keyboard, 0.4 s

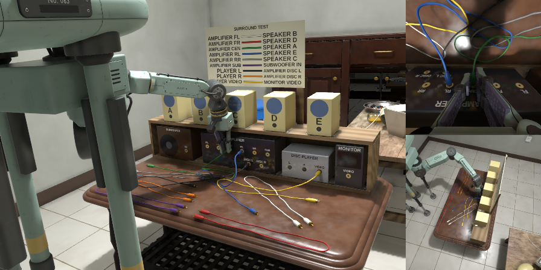R 57 455 1362, 13 97 20, -84 -1 55, 10. Base. Camera 562, -2 28 96, 100 8 0

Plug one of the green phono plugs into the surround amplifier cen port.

> z12
